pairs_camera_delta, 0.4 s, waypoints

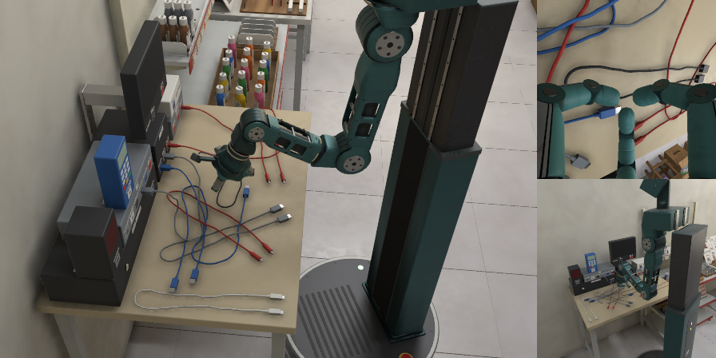R -113 -13 1673, -18 26 95, 54 -78 32, 17, tips 0 -17 136, 14 8 136, -14 8 136. Base. Camera 1220, 1 -72 -69

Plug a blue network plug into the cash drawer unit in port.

position x=+45 y=+36 z=-9 rotation rx=-3.7 ry=+17.1 rz=+21.5 grip=+1 thumb thumb_x=+0 thumb_y=+0 thumb_z=+0 index index_x=+0 index_y=+0 index_z=+0 middle middle_x=+0 middle_y=+0 middle_z=+0 | base forward=+0 left=+0 turn_left=+0.0
